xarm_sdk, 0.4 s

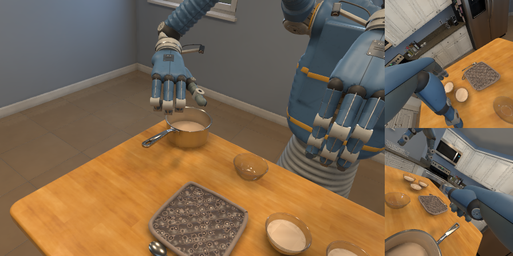R 708 -431 157, 27 24 -93, 76 54 37, 0, tips 106 152 127, 40 95 142, 9 96 149, -22 89 141. L 713 -3 301, 0 0 -100, -100 0 0, 154, tips 26 17 196, 37 -167 198, 7 -168 200, -22 -169 194. Camera 1306 8 609, -71 -44 -55, -57 82 9
right.set_servo_cartesian([707.8, -430.9, 156.8, 158.6, -2.0, 126.5])
right.set_gripper_position(0)
right.move_thumb(105.9, 152.2, 127.3)
right.move_index(40.0, 94.5, 141.6)
right.move_middle(8.8, 96.5, 149.0)
right.move_ring(-22.1, 89.4, 140.8)
left.set_servo_cartesian([713.3, -2.8, 301.4, 180.0, 0.1, -90.0])
left.set_gripper_position(850)
left.move_thumb(26.4, 17.3, 196.4)
left.move_index(37.1, -167.1, 198.5)
left.move_middle(7.1, -167.7, 199.6)
left.move_ring(-22.1, -168.6, 193.7)

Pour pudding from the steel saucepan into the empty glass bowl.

right.set_servo_cartesian([749.6, -377.7, 101.1, 151.8, 0.1, 135.6])
right.move_thumb(106.3, 151.9, 127.5)
right.move_index(40.0, 94.4, 141.5)
right.move_middle(8.8, 96.4, 148.9)
right.move_ring(-22.1, 89.3, 140.6)
left.set_servo_cartesian([713.6, -2.6, 301.4, 179.9, 0.1, -90.0])
